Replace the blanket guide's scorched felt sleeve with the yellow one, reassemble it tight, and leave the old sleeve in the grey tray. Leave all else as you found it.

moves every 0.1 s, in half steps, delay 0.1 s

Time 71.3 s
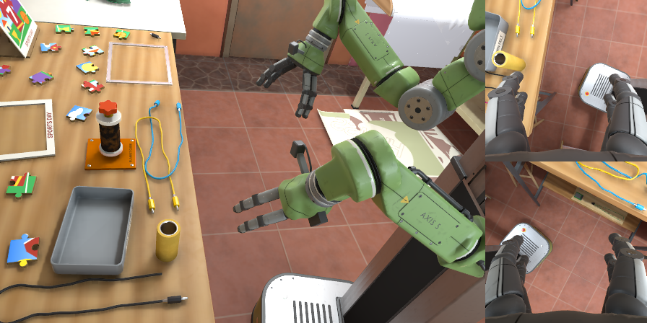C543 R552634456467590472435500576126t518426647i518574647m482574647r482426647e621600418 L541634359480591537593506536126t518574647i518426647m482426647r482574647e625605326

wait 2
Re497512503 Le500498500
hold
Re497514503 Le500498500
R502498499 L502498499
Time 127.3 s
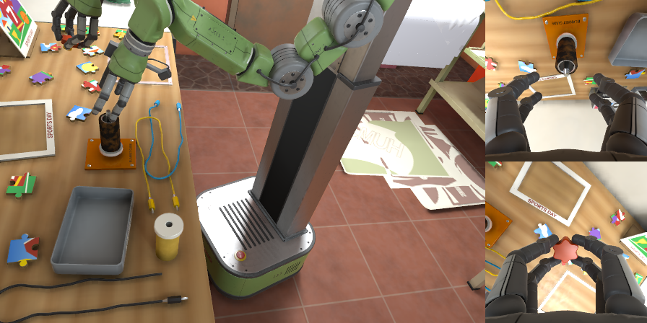C543 R413629474465593485423481561019t519482645i518516645m482515644r482484645e505580514 L448634425458591495511500401082t519549646i518451647m482451647r482549646e546605436

L502502499t499495500i500503500m500503500r500497500
L502522499t499490500i500508500m500508500r500491500
L502548501t500487500i500512500m500512500r500488500
L504566501t500489500i500512500m500512500r500488500
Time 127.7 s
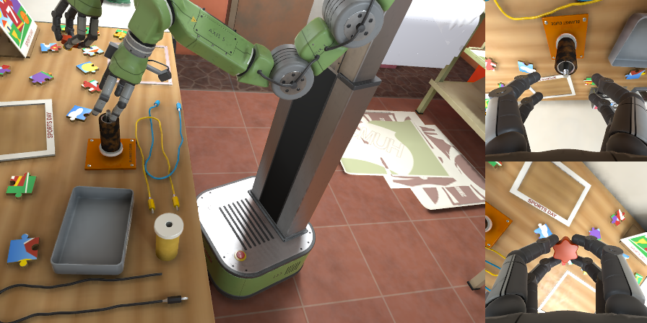C543 R413629474465593485423481561019t519482645i518516645m482515644r482484645e505580514 L448637425458591495511500401070t518542646i518456647m482456647r482544646e547605436

L502568501t500489500i500512500m500512500r500488500
L502562499t500489500i500512500m500512500r500488500
L502550499t500489500i500512500m500512500r500488500
L504528501499502502500t500489500i500512500m500512500r500488500
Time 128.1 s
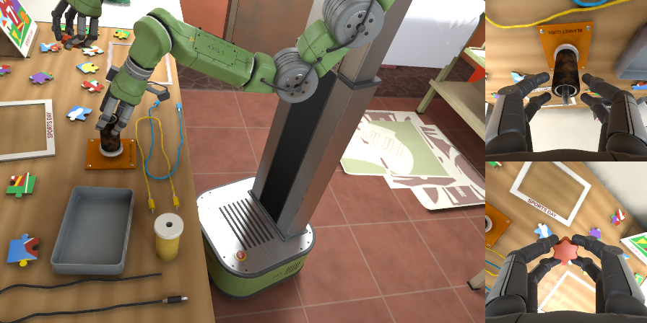C543 R413629474465593485423481561019t519482645i518516645m482515644r482484645e505580514 L448651425459591495511500401041t518527646i518470647m482471647r482529647e550607437

Lt500489500i500512500m500512500r500488500
Lt500498499i500505498m500505498r500496498
Lt500491496i500514494m500514494r500489495
Lt500484493i500523490m500523490r500480491
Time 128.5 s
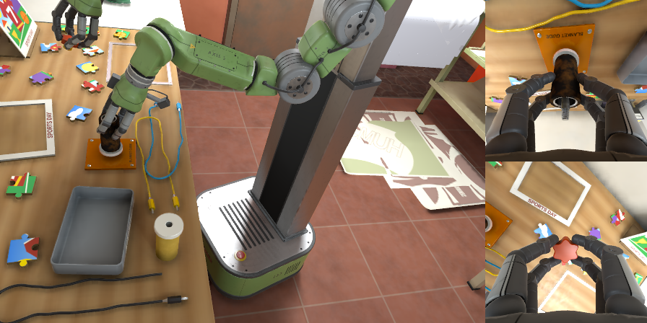C543 R413629474465593485423481561019t519482645i518516645m482515644r482484645e505580514 L448653425458591495510500401031t518523647i518476646m482477646r482522646e551607437

Lt500485494i500519493m500518493r500483493
Lt500489496i500515495m500513496r500487496
Lt500487496i500517494m500516495r500486495
Lt500489496i500515495m500513495r500488496
L502496499
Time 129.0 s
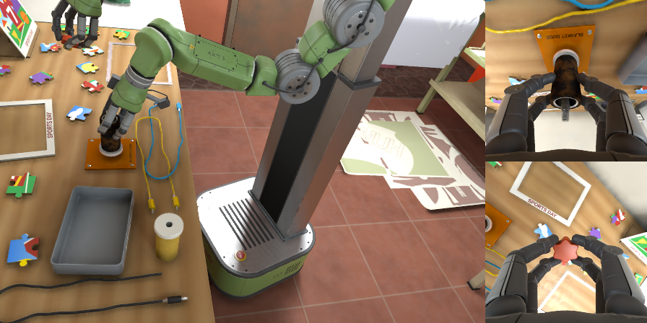C543 R413629474465593485423481561019t519482645i518516645m482515644r482484645e505580514 L448653425458591495510500401030t519523646i518477646m482478646r482521645e551607437

L502486499
L500472500
L500446500
L502422501
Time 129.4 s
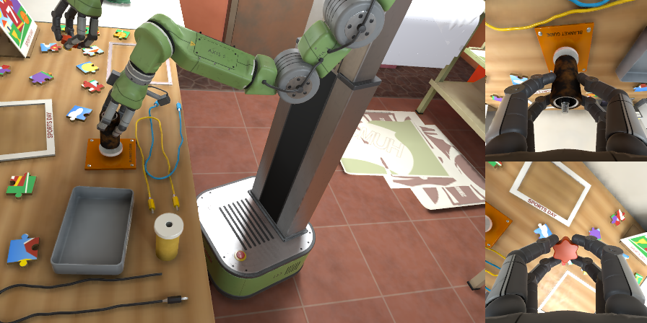C543 R413629474465593485423481561019t519482645i518516645m482515644r482484645e505580514 L448648425458591495510500401030t519523646i518477646m482478645r482521645e550606436

L504404501t499487495i500517494m500515495r500486495
L502396501t499485495i500520493m500518494r500483494
L502392501t499484494i500522492m500520493r500481493e460482495
L502394494500498500500e456478494
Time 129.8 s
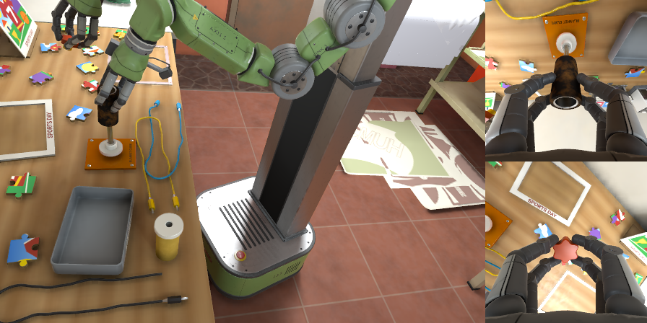C543 R413629474465593485423481561019t519482645i518516645m482515644r482484645e505580514 L448627425458590495510500401029t519522646i518477646m482478645r482520645e544603436

L504418476501494498500e462480488
L507448452501490498500e474482481
L510480424501484498500e486490474
L511500406501480498500e496494468
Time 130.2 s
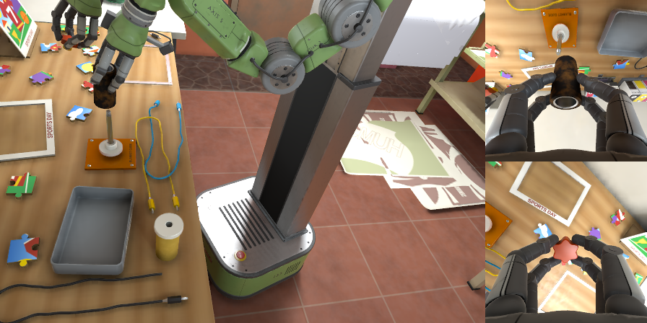C543 R413629474465593485423481561019t519482645i518516645m482515644r482484645e505580514 L449616413459591492519500402029t518522646i518477646m482478645r482520645e539600432

L514510396501478498500e499496466
L514512396501478498500e499496466
L513512398501478498500e497494464
L513510398500478500500e495492464
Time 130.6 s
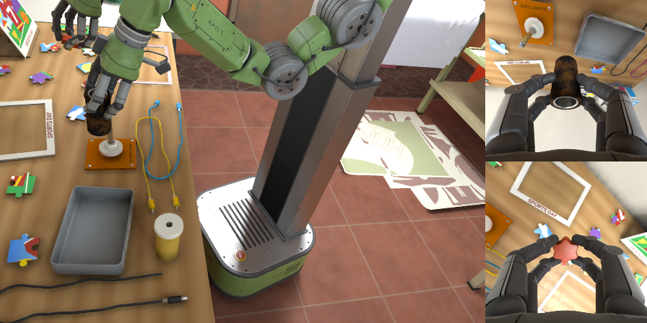C543 R413629474465593485423481561019t519482645i518516645m482515644r482484645e505580514 L451619394462592488532501405029t518522646i518477646m482478645r482520645e538599425

L513510400498478499500e495490464
L514514402498478499500e493488465
L513530406499480498500e497492466
R502498501 L512546416501482498500
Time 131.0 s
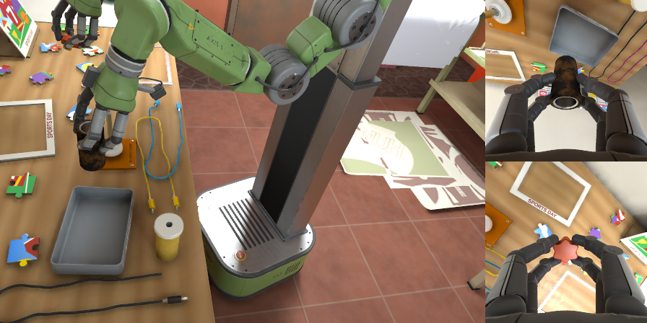C543 R413629474465593485423481561019t519482645i518516645m482515644r482484645e505580514 L454623373465592482546500411029t518522646i518477646m482478645r482520645e538597418

L509570444500488500500
L505586472
L504584493
L502564501
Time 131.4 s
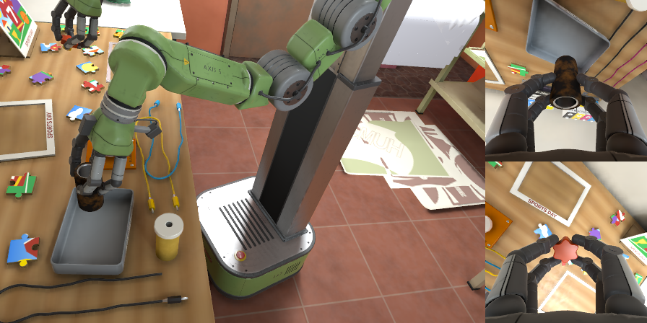C543 R413629473465593485423481561019t519482645i518516645m482515644r482484645e505580514 L455639365467592481551501414029t518522646i518477646m482478645r482520645e540599416

L501534504
hold
hold
hold
